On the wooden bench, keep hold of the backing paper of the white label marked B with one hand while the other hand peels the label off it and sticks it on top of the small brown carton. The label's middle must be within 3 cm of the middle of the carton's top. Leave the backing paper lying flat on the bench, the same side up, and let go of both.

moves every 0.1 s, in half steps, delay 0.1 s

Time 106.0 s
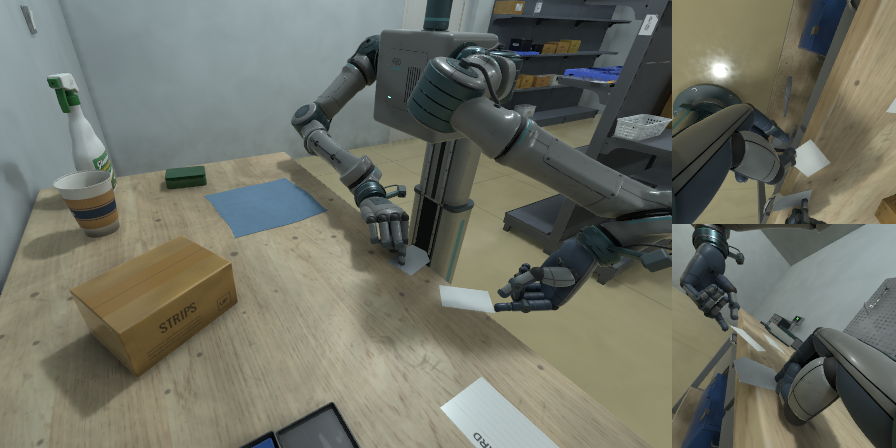C532 R534597374517578439520437425000t522545580i518550619m506536587r491531578l481532571e483569499 L572593352402519506482402504000t522452618i521421624m506464586r491469578l480468571e543526385

L484502500
L480502502
L480502502
L483502502
L484502500
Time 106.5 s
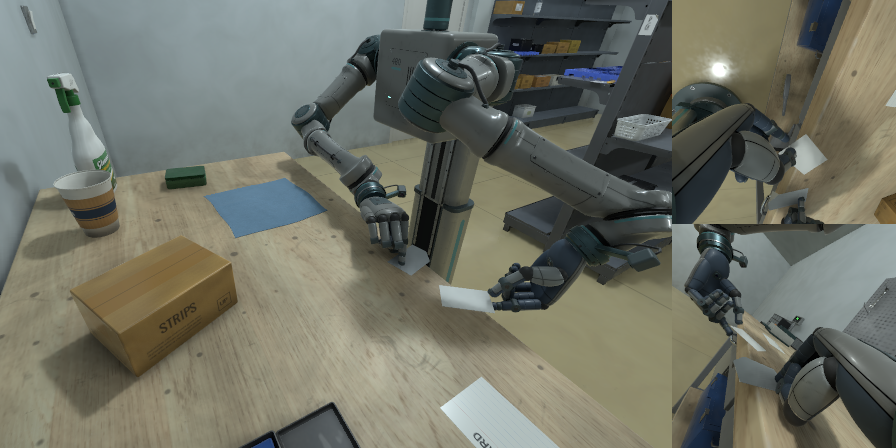C532 R534597374517578439520437425000t522545580i518550619m506536587r491531578l481532571e483569499 L567593352402519506482402504000t522452618i521421624m506464586r491469578l480468571e540527387

L487504500
L492504501
hold
L498502499
hold
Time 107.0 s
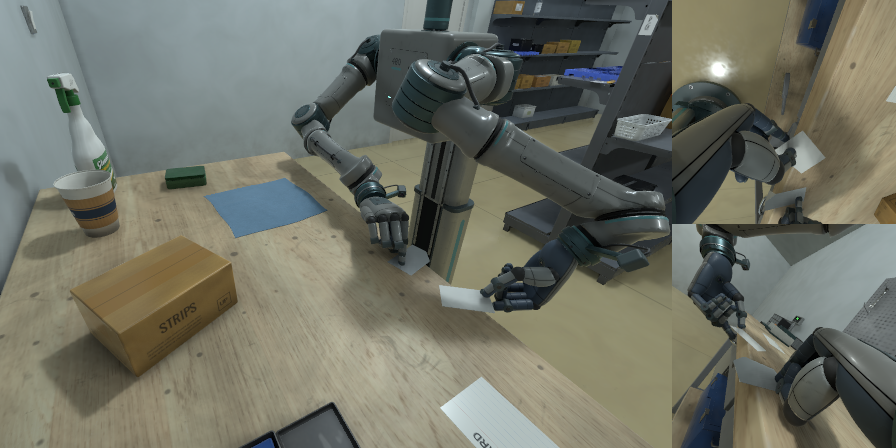C532 R534597374517578439520437425000t522545580i518550619m506536587r491531578l481532571e483568499 L565594353402518506482402504000t522452618i521421624m506464586r491469578l480468571e537528389

hold
Li500497500
Li500510500
Li501514499
hold
Li500514498
Li499510498
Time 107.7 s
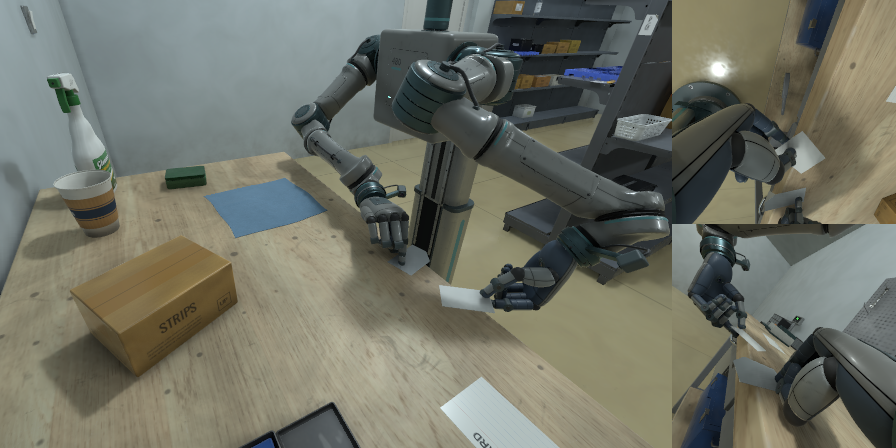C532 R534597374517578439520437425000t522545580i518550619m506536587r491531578l481532571e483568499 L565594353402518506482402504000t522452618i522433623m506464586r491469578l480468571e537528389

Li499509498
Li499510497
Lt500498500
Lt501496500
Lt501494499
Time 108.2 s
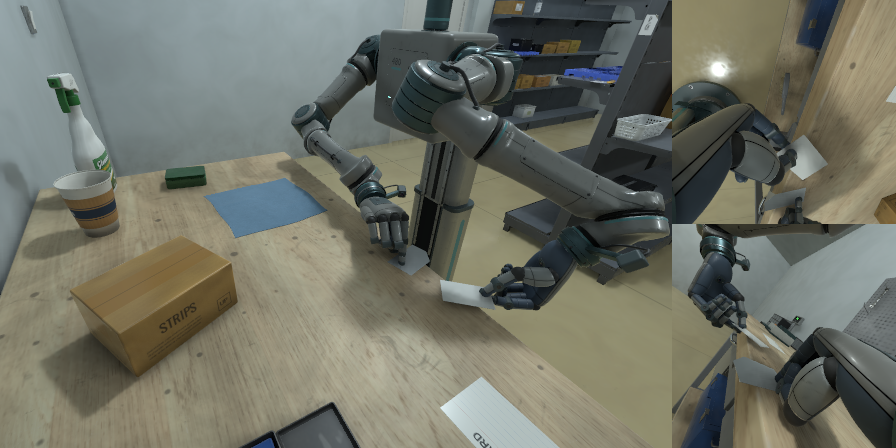C532 R534597374517578439520437425000t522545580i518550619m506536587r491531578l481532571e483568499 L565594353402518506482402504000t521454619i521442621m506464586r491469578l480468571e537528389

Lt501492497
Lt501491496
Le507480495
Le518450487
Le525438484
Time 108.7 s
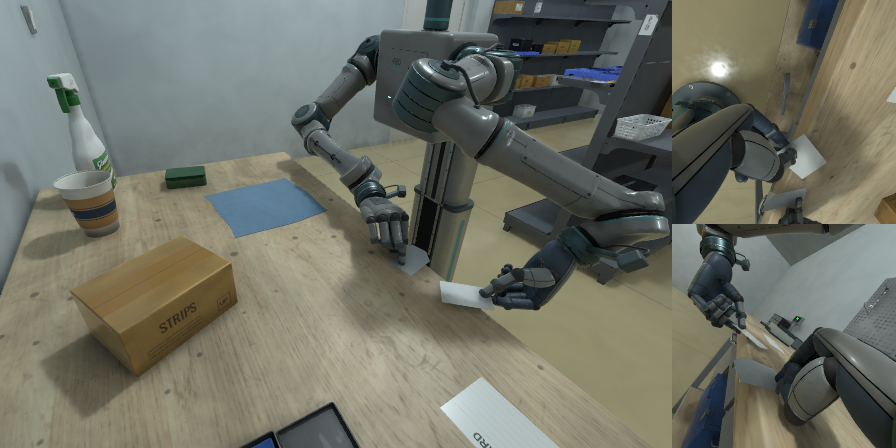C532 R534597374517578439520437425000t522545580i518550619m506536587r491531578l481532571e483569499 L565594353402518506482402504000t522452619i521441622m506464586r491469578l480468571e538526388

Le528438487
L500498497e532438489
Le539438490
L497498497e536446493
L492492494e514466501
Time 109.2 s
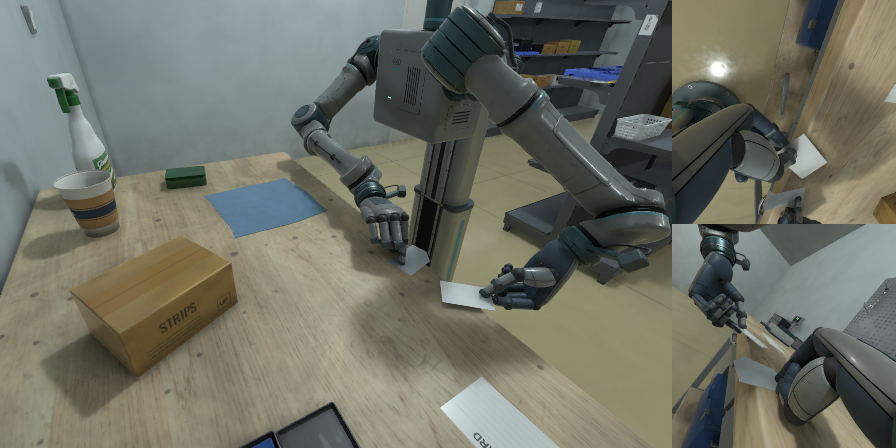C532 R533597374517577439520437425000t522545580i518550619m506536587r491531578l481532571e483569499 L565594353402518506482402504000t522451619i521441622m506464586r491469578l480468571e547509385

L486484492e495480509
L482478491
L479474488498500499500
L480474487496500499500
L480476487490500500500
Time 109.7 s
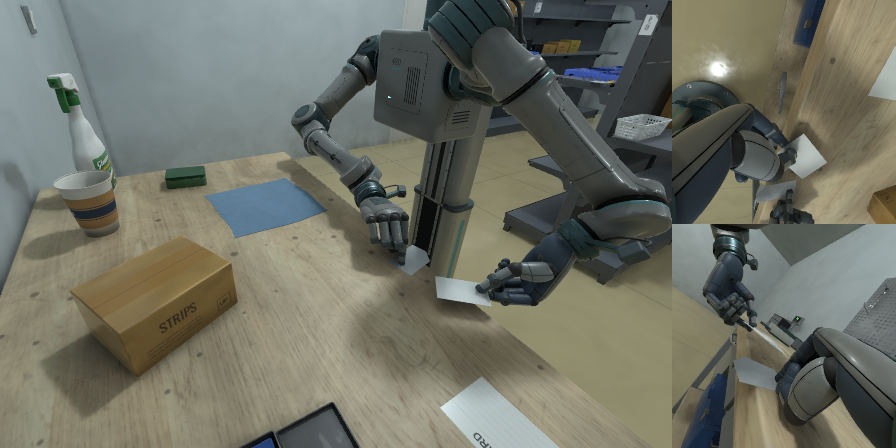C532 R534597374517578439520437425000t522545580i518550619m506536587r491531578l481532571e483569499 L561589350402519506481402504000t522451619i521441622m506464586r491469578l480468571e547503387

L480474487481498498500
L480474487474498494500
L479474488468498495500
L479474488465500495500
L480474487464500494500
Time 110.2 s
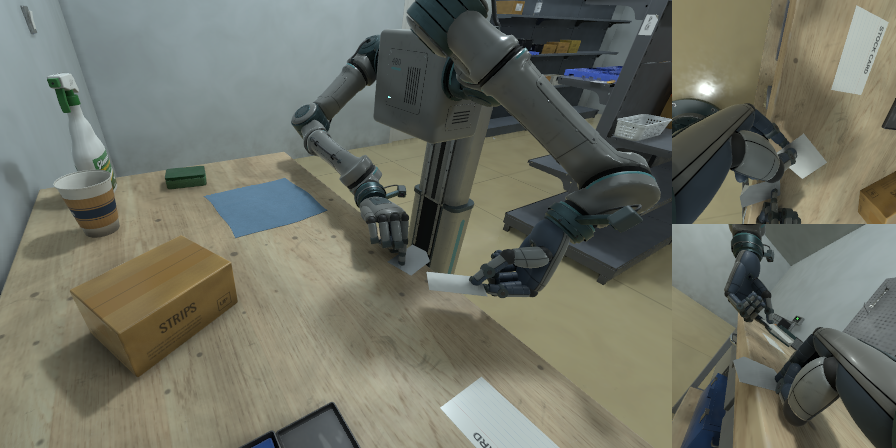C532 R533597374517578439520437425000t522545580i518550619m506536587r491531578l481532571e483569499 L556582347403523501478405523000t522451619i521441622m506464586r491469578l480468571e539499394

L480474487464498494500
L479474488464498494500e477482538
L479474488464498494500e481482536
L480474487465498495500
L479476488465498495500
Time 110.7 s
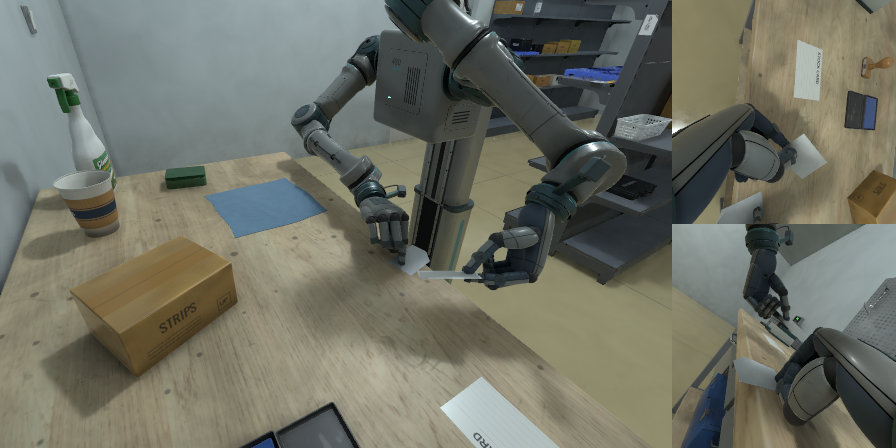C532 R534597374517578439520437425000t522545580i518550619m506536587r491531578l481532571e483569499 L550575343404527492473420554000t522451619i521441622m506464586r491469578l480468571e532496404

Ri500498499 L477476487464498494500
L474476487464500494500
L469480491464502494500
Ri500497499 L466482491465504492500
Ri500496499 L465482492465506492500
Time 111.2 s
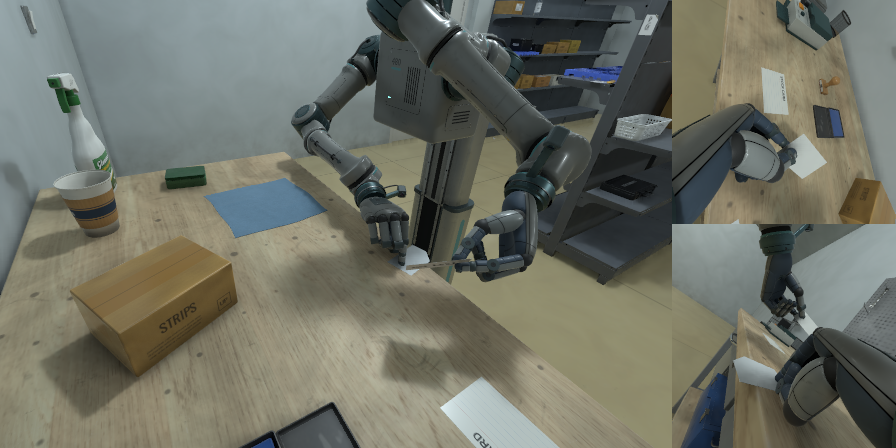C532 R534597374517578439520437425000t522545580i518550619m506536587r491531578l481532571e483569499 L544569339406528482469444577000t522451619i521441622m506464586r491469578l480468571e526496414

L462482493465506492500e487502526
L459482493465506492500e498486522
Ri500498499 L462482493467508494500e503484513
L462482493467508494500e504488508
L462482493465506492500e504488508
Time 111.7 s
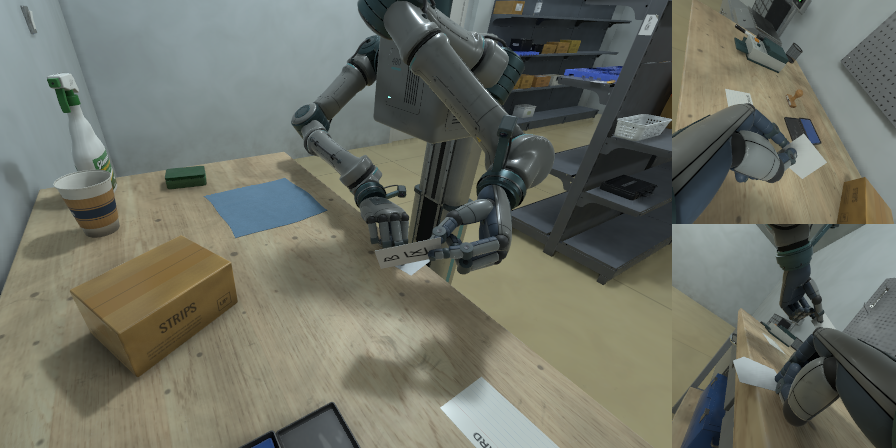C532 R534597374517578439520437425000t522545580i518549619m506536587r491531578l481532571e483569499 L533563337407529479472478593000t522451619i521441622m506464586r491469578l480468571e524495421

L461482494465506492500e503490505
L461484494465508492500e503494500
L457484493465510492500e501496498
L451486494468510492500e504494498
L446488497468510489500e508490496
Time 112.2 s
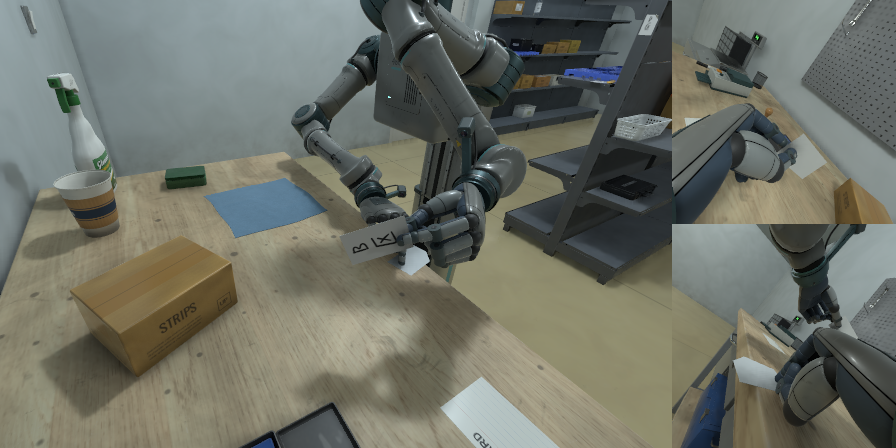C532 R534597374517578439520437425000t522545580i518550619m506536587r491531578l481532571e483569499 L523559336407529476478509597000t522451619i521441622m506464586r491469578l480468571e524493421

L442488499468512489500e510488490
L439488500468514489500e510490488
L439490500469514491500e505500491
L437490498468514489500e503502493
L436490500468514489500e496510499
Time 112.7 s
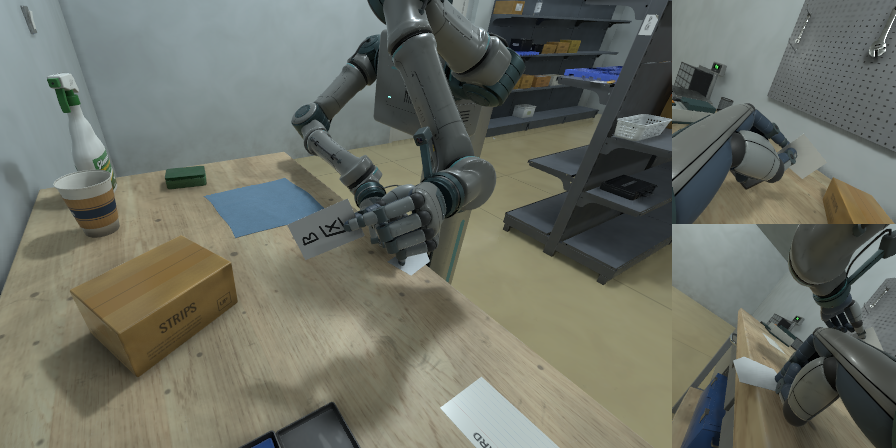C532 R534597374517578439520437425000t522545580i518550619m506536587r491531578l481532571e483568499 L507555335407530478491539591000t522451619i521441622m506464586r491469578l480468571e526491419

L438490501469514491500e493512499
L439490500469514488500e497508495
L439490500469514488500e493514497
L439494500470516489500
L436500500470518489500e489526494
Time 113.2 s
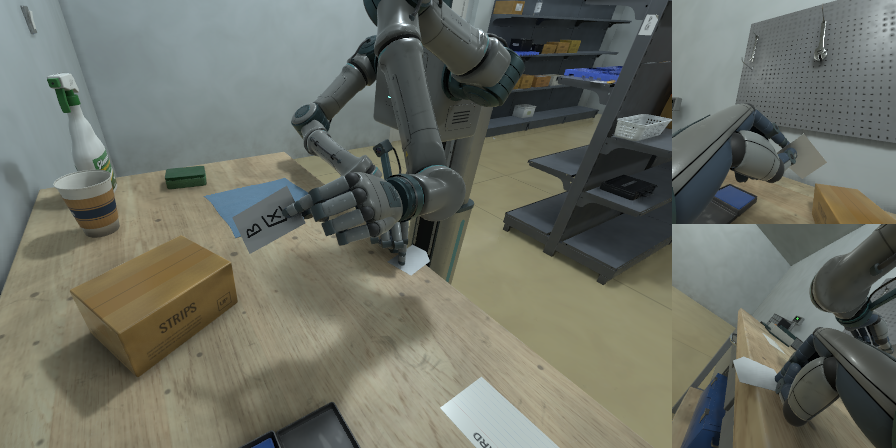C532 R534597374517578439520437425000t522545580i518550619m506536587r491531578l481532571e483568499 L490552336408534480508565575000t522451619i521441622m506464586r491469578l480468571e525494419

L437506498472518487500e498520483
Ri500498499 L438508497472518487500e495526483
L438510497472520487500
L438514497473520486500
Ri500499499 L437514498474520487500
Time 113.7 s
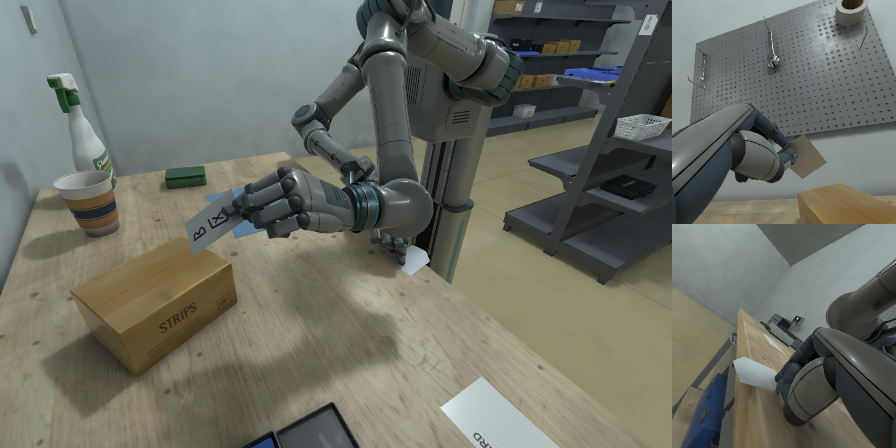C532 R534597374517578439520437425000t522545580i518550619m506536587r491531578l481532571e483568499 L472554335409540487528581551000t522451619i521441622m506464586r491469578l480468571e522502416

L437512498473520489500
L438512497474520487500
L438512497473518486500
L443512498474518487500
L447512499478516490500
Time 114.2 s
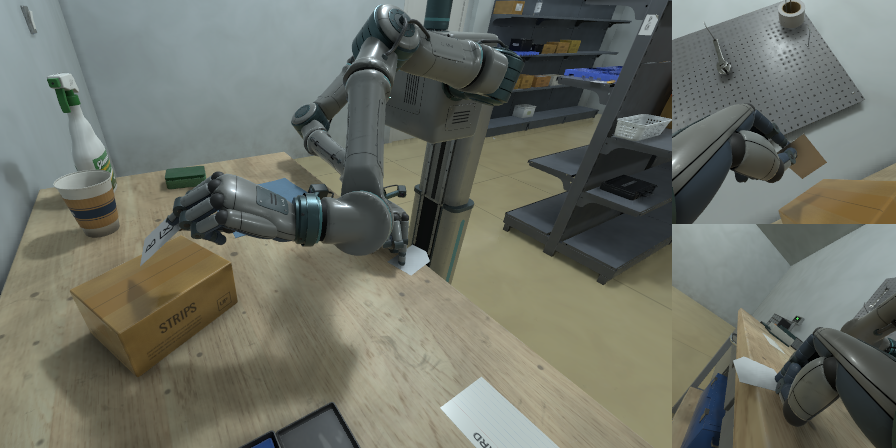C532 R534597374517578439520437425000t522545580i518550619m506536587r491531578l481532571e483569499 L455558335413549492546586523000t522451619i521441622m506464586r491469578l480468571e521512411

L458508497482512493500
L478504498491506495500
L494500501497502497500
L500500500
hold
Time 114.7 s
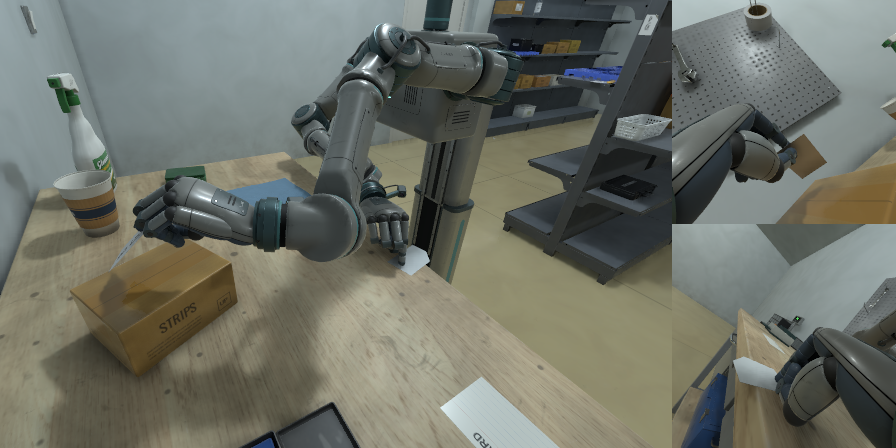C532 R534597374517578439520437425000t522545580i518550619m506536587r491531578l481532571e483569499 L446560335416554494554584506000t522451619i521441622m506464586r491469578l480468571e522517408

hold
L504508498
L507514498
L508520496
Ri500498499 L507522498
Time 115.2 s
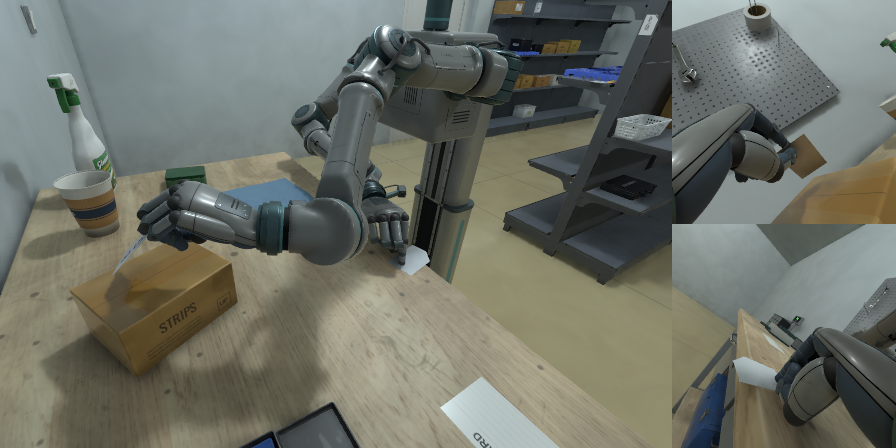C532 R534597374517578439520437425000t522545580i518550619m506536587r491531578l481532571e483568499 L447562335416554494554584506000t522451619i521441622m506464586r491469578l480468571e522518407

L507520498
L505516497
Ri500497499 L504514498
L500512500
Ri501496499 L500510500
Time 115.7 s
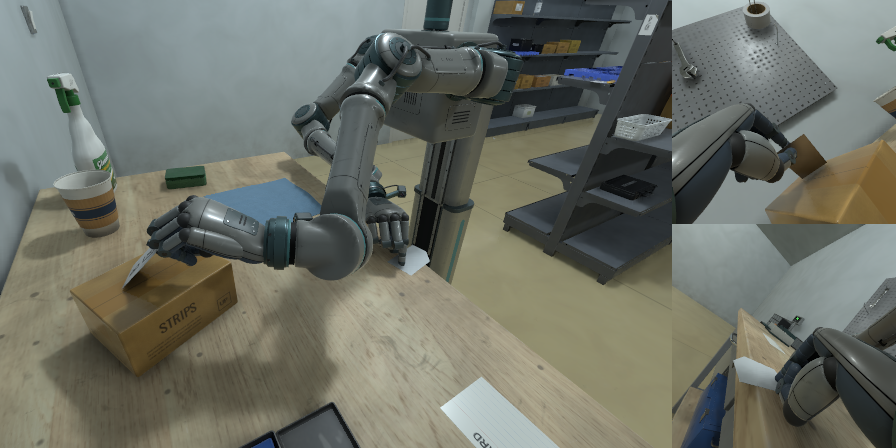C532 R534597374517578439520437425000t522545580i518550619m506536587r491531578l481532571e483569499 L449566335416554494554584506000t522451619i521441622m506464586r491469578l480468571e523521406

L500510500
Ri500498499
Ri500498499
hold
hold
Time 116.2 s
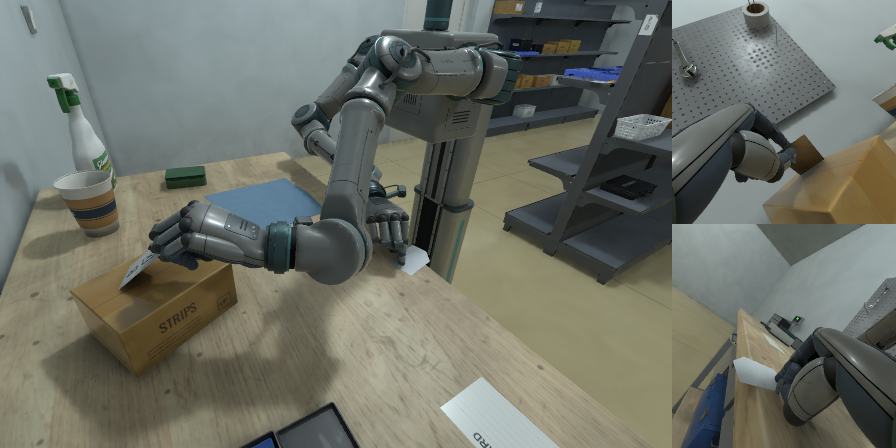C532 R534597374517578439520437425000t522545580i518550619m506536587r491531578l481532571e483568499 L449568335416554494553584506000t522451619i521441622m506464586r491469578l480468571e523522406

Ri500496499 Lt500500498i499494500
Ri500497499 Lt500500497
Lt500501497i498494500
Ri500498499 Li499494500
Lt500500501i500493500
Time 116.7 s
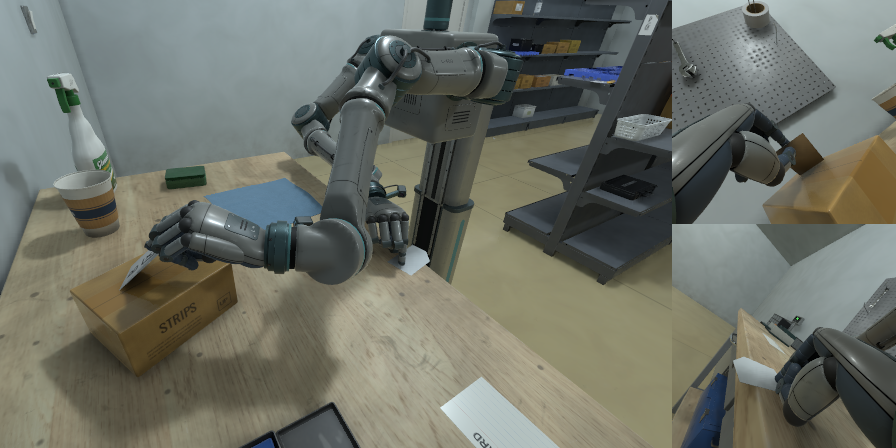C532 R534597374517578439520437425000t522545580i518550619m506536587r491531578l481532571e483568499 L449568335416554494554584506000t522451616i520435622m506464586r491469578l480468571e523522406

Ri500497498 Lt500500502i501490501
Li502493501
Ri501496498 Li501496501
Ri501495498
hold
Ri501493498
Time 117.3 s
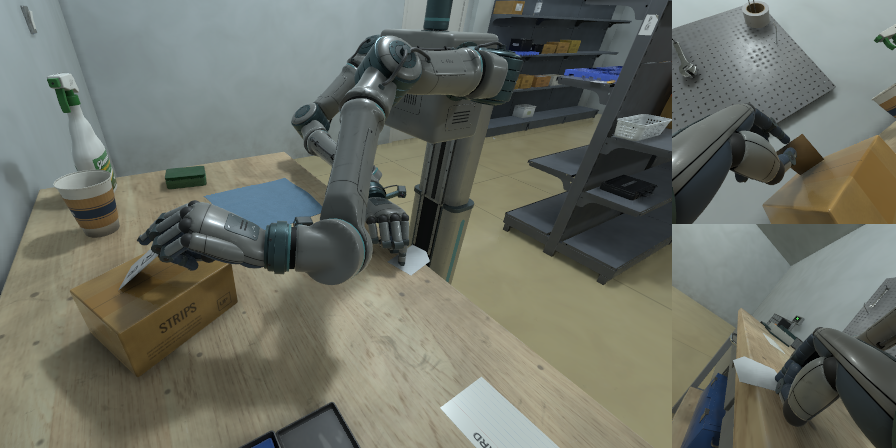C532 R533597373517578439520437425000t522545580i518550619m506536587r491531578l481532571e483569499 L449568335416554494554584506000t522452618i521425623m506464586r491469578l480468571e523522406

Ri501492497
Ri502491496
Ri502489495 L503498500
L504496501
L507498501500500497500
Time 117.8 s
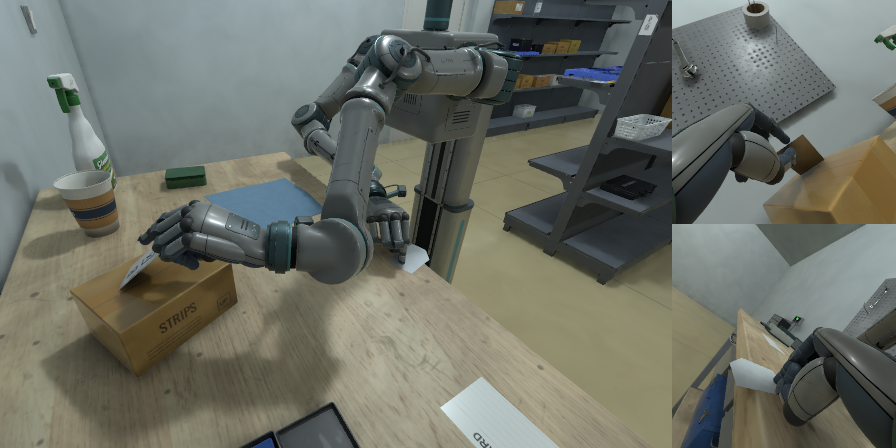C532 R534597373517577439520437425000t522545580i520544617m506536587r491531578l481532571e483568499 L449567335416554494554584506000t522452618i521425623m506464586r491469578l480468571e523521406

L509502502501500493500
L509508502502500488500
L509512502500502484500
L508516499499502479500
L508516499500502477500
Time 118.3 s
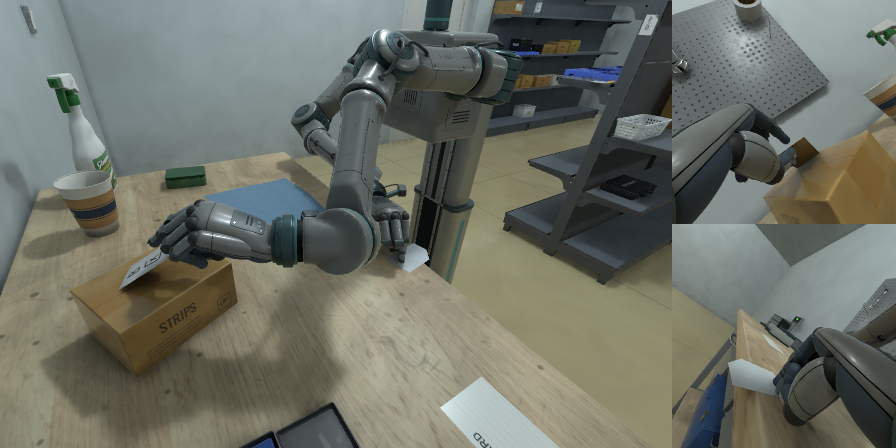C532 R534597374517577439520437425000t522545580i520543616m506536587r491531578l481532571e483568499 L452569336422562494562578506000t522452618i521425623m506464586r491469578l480468571e522519408

Ri500496498 L507514501502502478500
L504516501501500480500
Ri501495498 L503516500499500482500
Ri501496498 L503516500500502484500
L506512499499502489500
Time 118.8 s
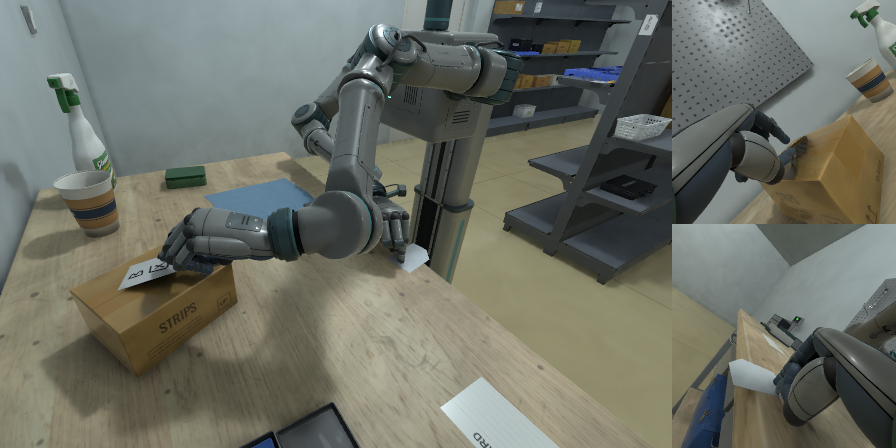C532 R534597374517577439520437425000t521545580i519543617m506536587r491531578l481532571e483568499 L454574336435576495575565506000t522452618i521425623m506464586r491469578l480468571e521517410

Ri501496498 L510508500501500493500
L510502500
Ri499496498 L509498502
Ri499497498 L507492501
Ri499498498 L504484498
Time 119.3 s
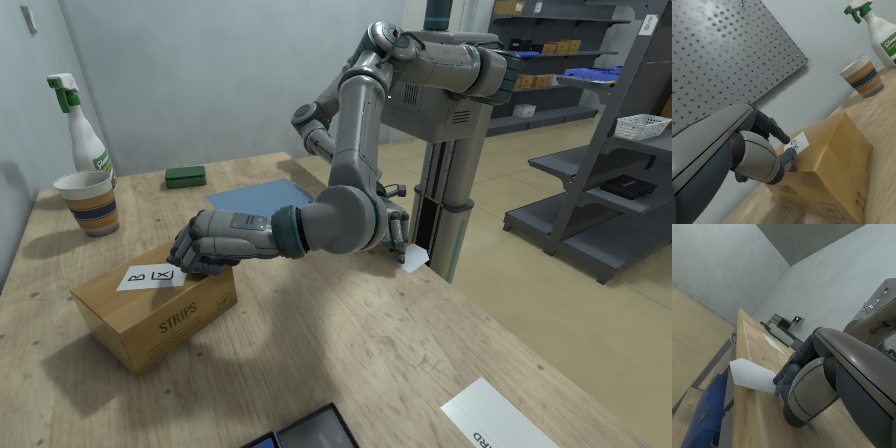C532 R534597374517577439520437425000t521544580i519544617m506536587r491531578l481532571e483568499 L456575337438578496578562506000t522452618i521425623m506464586r491469578l480468571e521517411

Ri498501499 L501476498
Ri498501500 L498476499
Ri499500499 L498486499
Ri498500499
Ri498501500
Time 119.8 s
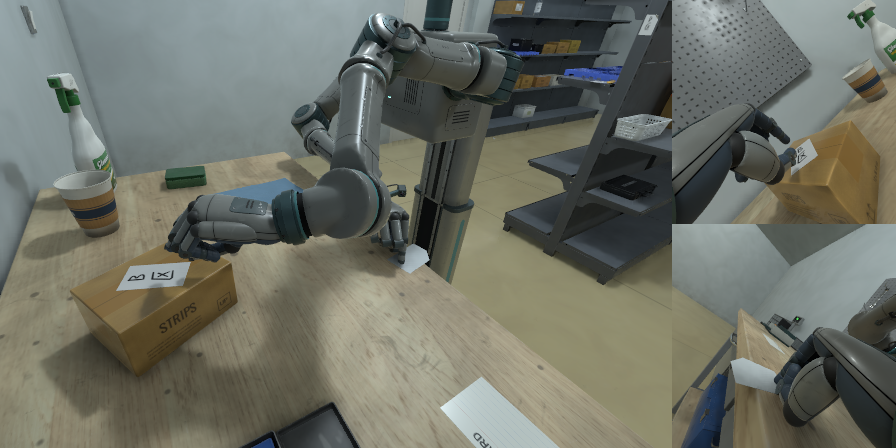C532 R534597374517578439520437425000t521545580i518546618m506536587r491531578l481532571e483568499 L457570337438579496578562506000t522452618i521425623m506464586r491469578l480468571e521514412

Ri498500500
L497502497
Ri499498499 L485504496
Ri499497498 L474506494
Ri500496498 L464510494
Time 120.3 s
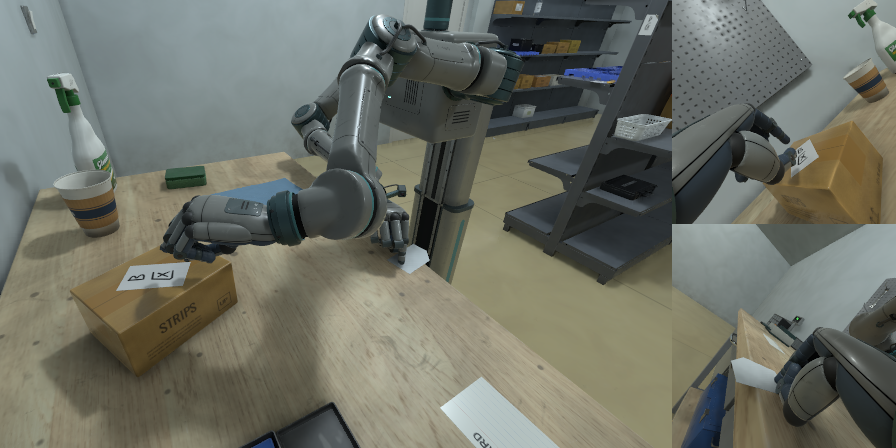C532 R534597374517578439520437425000t522545580i518547618m506536587r491531578l481532571e483568499 L454570336438578496578562505000t522452618i521425623m506464586r491469578l480468571e521515411

Ri499497499 L459512493
L459510493
Ri500496498 L464508494
Ri500495498 L474510494
L484510495
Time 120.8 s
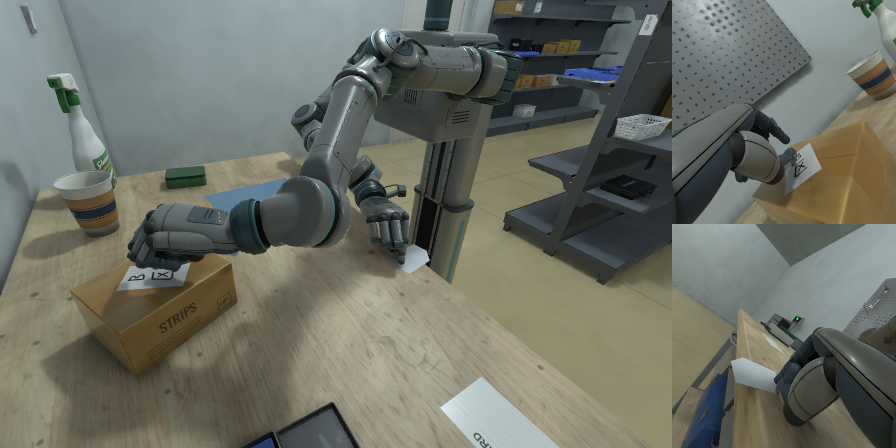C532 R534597374517577439520437425000t522545580i518546618m506536587r491531578l481532571e483568499 L444572335438579496578562505000t522452618i521425623m506464586r491469578l480468571e522519408

L493512497
Ri500497498 L498512499
L500512500
Ri499498499 L498512499
Ri499498499 L498512499
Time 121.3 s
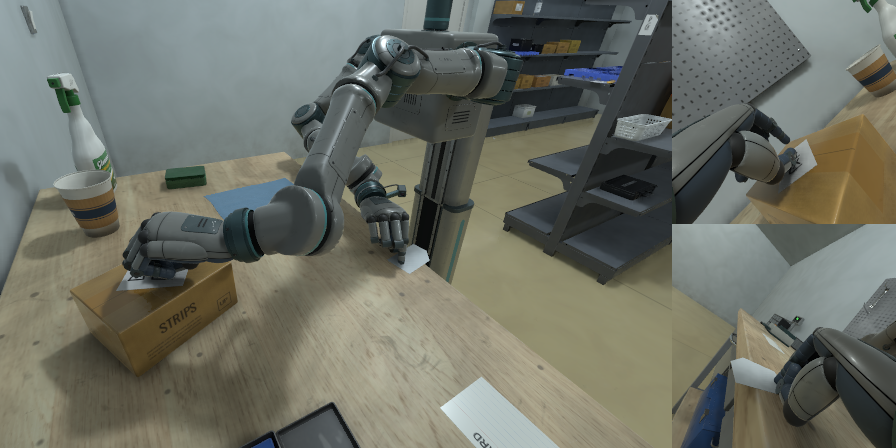C532 R534597374517577439520437425000t521545580i518546618m506536587r491531578l481532571e483568499 L443575334438578496578562505000t522452618i521425623m506464586r491469578l480468571e522521407

L500512500
Ri499497498 Lt500502502
Ri500497498 Lt500504503
L498506499t500508505
Ri499498499 Lt500511505
Ri500495498 Lt500514506
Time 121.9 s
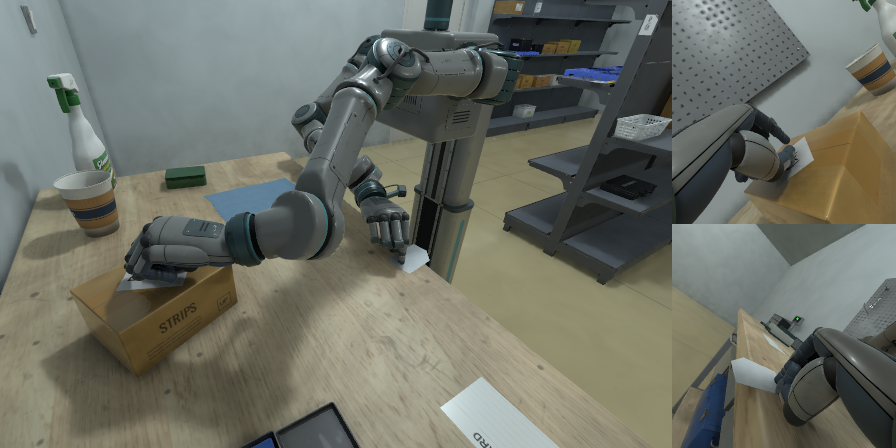C532 R534597374517578439520437425000t522545580i518546617m506536587r491531578l481532571e483568499 L443576334438578496578562505000t522448617i521425623m506464586r491469578l480468571e523522406

Ri499497499 L497504500t500516505
Ri500496498 L494500501t499517505
Ri501494497 L492500501t500517504
L487500503t500514503
L478504508t501508502
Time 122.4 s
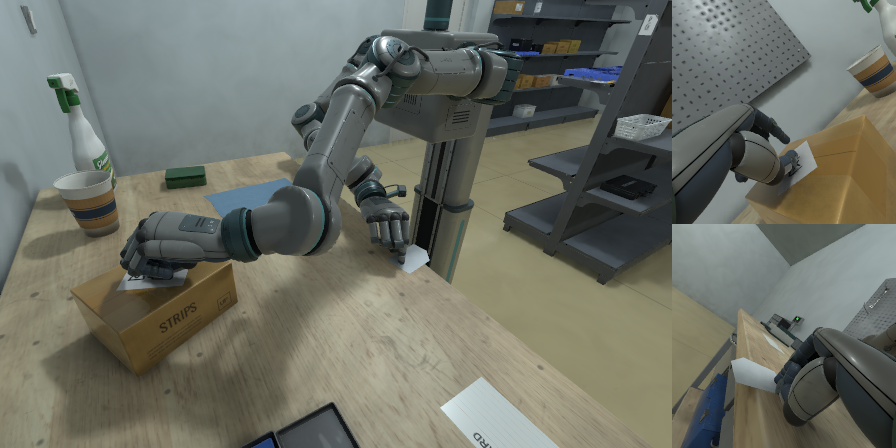C532 R534597374517577439520437425000t522545580i518546617m506536587r491531578l481532571e483568499 L442575335438578496578562505000t521456620i521425623m506464586r491469578l480468571e522522406

Ri501494497 L468506511t502501501
Ri501494497 L467508509t502493500
Ri501494497 L471508507
Ri501494497 L481508505
Ri501494497 L492510501t501498500
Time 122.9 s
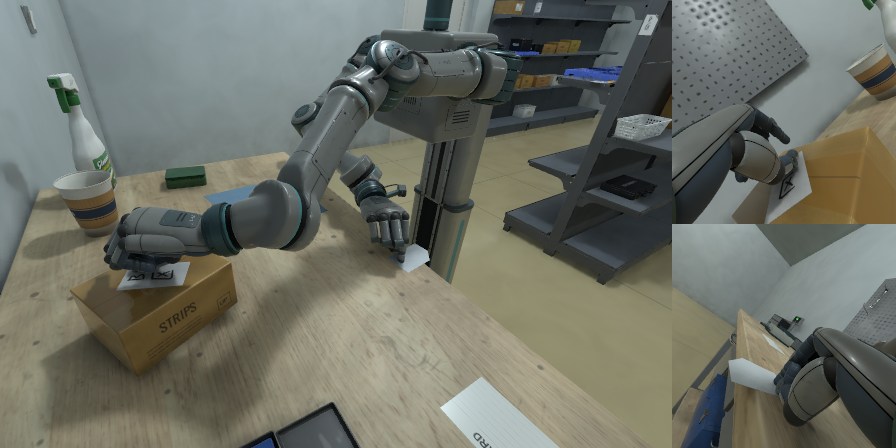C532 R534597374517577439520437425000t522545580i519543616m506536587r491531578l481532571e483568499 L435575337438579496578562505000t523454620i521425623m506464586r491469578l480468571e522524406

Ri501493497 L497510500
Ri501494497 L498510499
hold
hold
L497506500
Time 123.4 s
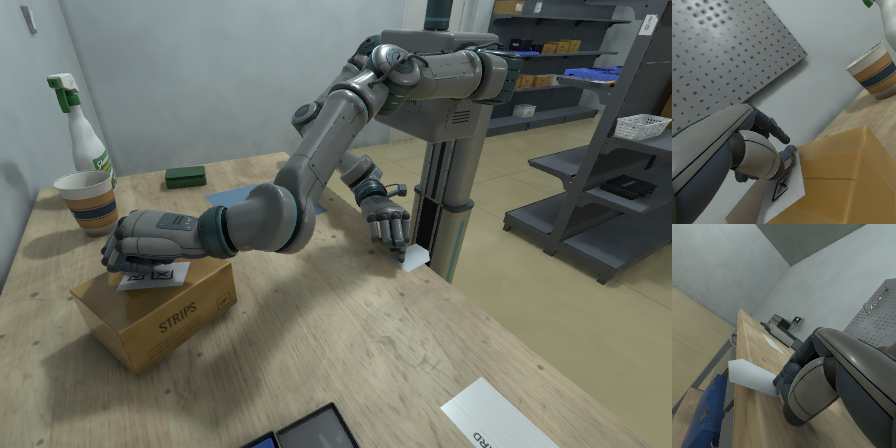C532 R534597374517577439520437425000t521545580i519541615m506536587r491531578l481532571e483568499 L434576337438578496578562505000t524448618i521425623m506464586r491469578l480468571e523525406

Lt500501501
Ri501496498 L498504499t500499500
L501494498t500498500
L504480498t500497500
L514470498t496496499
L530468498499500502500t492497499e490474522
Ri501496498 L552470496497500503500t492498499e490468525
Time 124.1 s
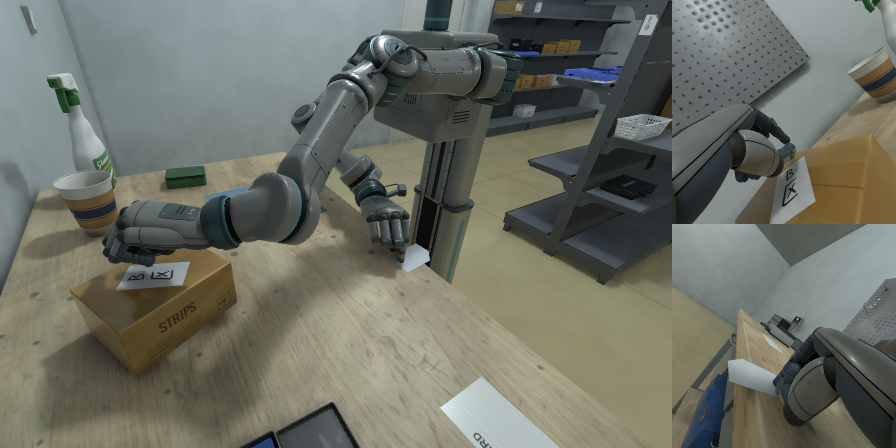C532 R534597374517577439520437425000t521545580i519541616m506536587r491531578l481532571e483568499 L437572337438578495578562505000t522445617i521425623m506464586r491469578l480468571e522521408

L570474492497498503500t494498499
L587478491499498504500
Ri501497498 L597480491498500506500
L600482491498500506500t496499499
L600482491498500506500
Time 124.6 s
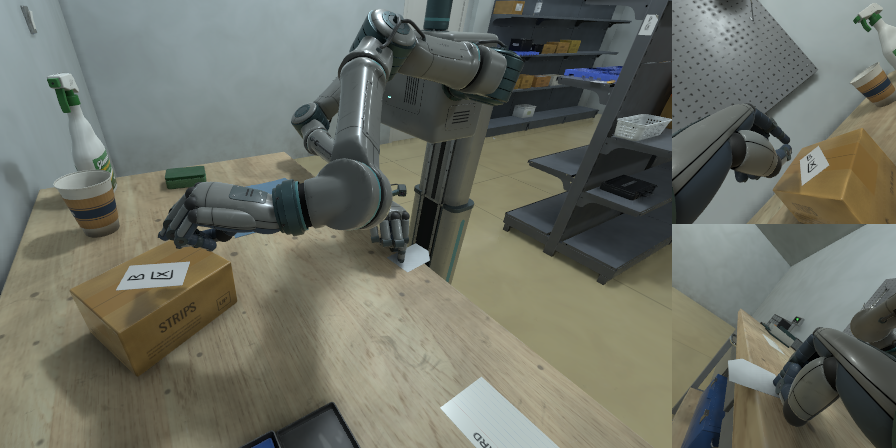C532 R534597374517577439520437425000t521545580i519542616m506536587r491531578l481532571e483568499 L459564336434575492575566505000t518444617i521425623m505464586r491469578l480468571e520512413

L602482492498500506500
L603484493498500506500
L601490499498500506500e509492489
Ri501496498 L600498506498500506500e507498488
L601504515497500507500
